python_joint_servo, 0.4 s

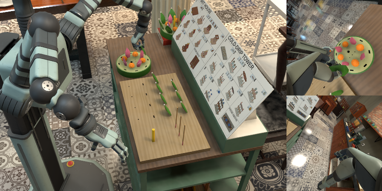R joints 155 -18 -61 118 -61 -15 -7, 443 -330 438, 0 0 -100, 100 0 0, 81, tips 13 -10 103, 18 89 104, 3 90 105, -11 90 102. L joints 149 66 -5 83 68 -31 117, 311 576 179, 35 18 -92, 82 41 40, 6, tips 13 -29 104, 20 -47 105, 6 -48 105, -8 -35 52. Torso joints 791. Base. Camera 695 -876 1214, -19 71 -68, 97 24 -2
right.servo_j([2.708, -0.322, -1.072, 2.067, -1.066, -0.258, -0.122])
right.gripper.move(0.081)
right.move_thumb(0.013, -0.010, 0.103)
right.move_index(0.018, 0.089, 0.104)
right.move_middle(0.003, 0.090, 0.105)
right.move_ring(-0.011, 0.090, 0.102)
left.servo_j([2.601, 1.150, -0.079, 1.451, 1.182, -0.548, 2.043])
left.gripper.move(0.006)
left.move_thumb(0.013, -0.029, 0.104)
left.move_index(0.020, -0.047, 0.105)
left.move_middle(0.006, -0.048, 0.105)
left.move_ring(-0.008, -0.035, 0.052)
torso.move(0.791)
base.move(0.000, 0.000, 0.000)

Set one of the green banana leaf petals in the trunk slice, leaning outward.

right.servo_j([2.705, -0.319, -1.071, 2.064, -1.065, -0.256, -0.121])
left.servo_j([2.979, 0.984, -0.730, 1.755, 0.817, -0.574, 2.148])
left.gripper.move(0.000)
left.move_thumb(0.014, -0.033, 0.103)
left.move_index(0.020, -0.045, 0.105)
left.move_middle(0.005, -0.048, 0.105)
